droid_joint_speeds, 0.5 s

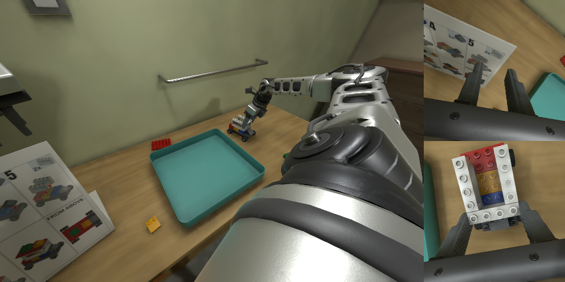R joints 37 93 -58 68 -72 56 -24, 359 -660 837, 30 -3 -95, -9 -100 0, 63. L joints 104 11 -79 80 -103 101 75, 520 16 1079, 40 5 -92, 14 -99 0, 30. Torso joints 361. Base. Head -50 40. Camera 93 -60 1244, 49 -59 -64, -76 -64 0

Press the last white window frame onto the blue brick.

[0.02, 0.14, 0.04, 0.16, 0.01, 0.02, 0.06, 0.52, 0.00, 0.03, 0.01, 0.05, 0.00, 0.00, 0.01, 0.73, 0.001, 0.000, 0.000, 0.000, 0.00, 0.00]
